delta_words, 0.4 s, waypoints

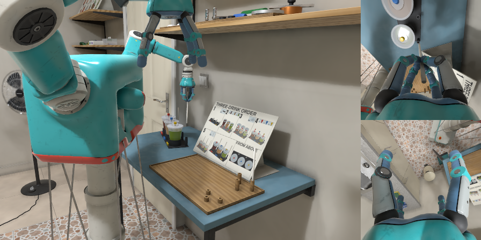R -19 22 531, 0 100 0, 62 0 78, 126, tips 0 -73 123, 72 0 123, 0 72 123, -72 0 123. L 41 283 1519, 0 100 -1, 51 1 86, 0, tips 0 8 122, 7 0 121, 0 -5 120, -7 0 121. Base. Camera 549, 0 25 97, 100 0 0

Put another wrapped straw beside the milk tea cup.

R right 0r500500500 L left 30 down 39 away 56 tipaway 0 close 1t500473476i467502468m500531472r532502469 B500500500
